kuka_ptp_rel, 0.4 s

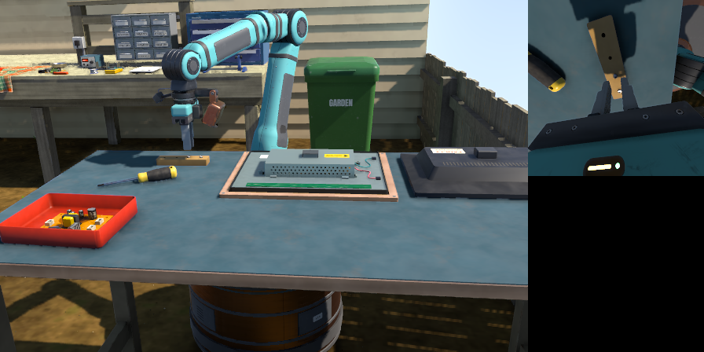R joints 28 -25 127 0 78 -116, 357 -155 908, 0 0 -100, -100 3 0, 19. Base. Camera 1706 240 1296, -93 -12 -33, -12 99 -4

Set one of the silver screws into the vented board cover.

PTP_REL {A1 0.02, A2 -0.01, A3 0.19, A4 0.00, A5 -0.17, A6 -0.02}
